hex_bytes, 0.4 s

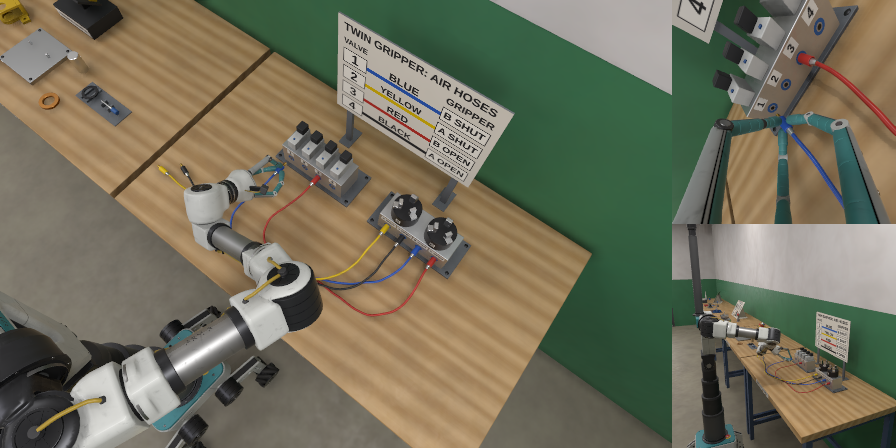R -157 1064 605, 49 60 64, -36 80 -47, 10, tips 0 -10 197, 11 5 198, -12 5 198. Camera 1998, 0 92 38, 100 -1 0

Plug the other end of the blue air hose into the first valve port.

8027E2834800800800FFF8008008007EF80680A80D801800
